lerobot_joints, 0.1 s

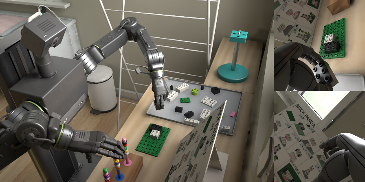R joints 147 78 -111 115 101 -61 17, 470 -280 286, 31 14 -94, 85 40 34, 81, tips 13 -10 103, 18 89 104, 3 90 105, -11 90 102, -24 88 86. L joints 124 68 -120 123 104 -49 -4, 443 190 78, 0 1 -100, -58 82 1, 42, tips 12 -12 104, 20 -67 105, 5 -67 105, -8 -34 48, -18 -34 43. Torso joints 507. Base. Camera 771 -652 854, -36 70 -61, 91 40 -8
{"right_j1.pos": 147.3, "right_j2.pos": 77.8, "right_j3.pos": -111.0, "right_j4.pos": 115.1, "right_j5.pos": 101.0, "right_j6.pos": -61.4, "right_j7.pos": 16.9, "right_grip.pos": 100, "right_thumb_x.pos": 12.5, "right_thumb_y.pos": -10.4, "right_thumb_z.pos": 103.3, "right_index_x.pos": 17.7, "right_index_y.pos": 89.0, "right_index_z.pos": 104.3, "right_middle_x.pos": 3.3, "right_middle_y.pos": 89.6, "right_middle_z.pos": 105.3, "right_ring_x.pos": -10.5, "right_ring_y.pos": 89.9, "right_ring_z.pos": 102.2, "right_little_x.pos": -23.7, "right_little_y.pos": 87.8, "right_little_z.pos": 85.8, "left_j1.pos": 124.5, "left_j2.pos": 67.6, "left_j3.pos": -119.9, "left_j4.pos": 123.1, "left_j5.pos": 104.1, "left_j6.pos": -49.0, "left_j7.pos": -4.3, "left_grip.pos": 52, "left_thumb_x.pos": 12.3, "left_thumb_y.pos": -12.4, "left_thumb_z.pos": 104.3, "left_index_x.pos": 19.8, "left_index_y.pos": -67.1, "left_index_z.pos": 105.2, "left_middle_x.pos": 5.1, "left_middle_y.pos": -67.3, "left_middle_z.pos": 105.0, "left_ring_x.pos": -8.0, "left_ring_y.pos": -34.2, "left_ring_z.pos": 48.2, "left_little_x.pos": -17.9, "left_little_y.pos": -33.8, "left_little_z.pos": 43.4, "t1.pos": 506.8, "forward.pos": 0.0, "left.pos": 0.0, "turn_left.pos": 0.0}

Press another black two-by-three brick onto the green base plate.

{"right_j1.pos": 147.3, "right_j2.pos": 77.8, "right_j3.pos": -110.9, "right_j4.pos": 115.0, "right_j5.pos": 101.0, "right_j6.pos": -61.4, "right_j7.pos": 16.8, "right_grip.pos": 100, "right_thumb_x.pos": 12.5, "right_thumb_y.pos": -10.3, "right_thumb_z.pos": 103.3, "right_index_x.pos": 17.8, "right_index_y.pos": 89.0, "right_index_z.pos": 104.3, "right_middle_x.pos": 3.3, "right_middle_y.pos": 89.6, "right_middle_z.pos": 105.3, "right_ring_x.pos": -10.6, "right_ring_y.pos": 89.9, "right_ring_z.pos": 102.2, "right_little_x.pos": -23.7, "right_little_y.pos": 87.8, "right_little_z.pos": 85.8, "left_j1.pos": 127.6, "left_j2.pos": 60.3, "left_j3.pos": -121.8, "left_j4.pos": 126.9, "left_j5.pos": 90.8, "left_j6.pos": -46.7, "left_j7.pos": 24.1, "left_grip.pos": 34, "left_thumb_x.pos": 13.7, "left_thumb_y.pos": -33.5, "left_thumb_z.pos": 100.2, "left_index_x.pos": 18.9, "left_index_y.pos": -55.3, "left_index_z.pos": 103.5, "left_middle_x.pos": 4.6, "left_middle_y.pos": -56.5, "left_middle_z.pos": 102.2, "left_ring_x.pos": -8.0, "left_ring_y.pos": -35.2, "left_ring_z.pos": 47.2, "left_little_x.pos": -17.9, "left_little_y.pos": -34.8, "left_little_z.pos": 42.4, "t1.pos": 506.5, "forward.pos": -0.2, "left.pos": 0.1, "turn_left.pos": 0.0}
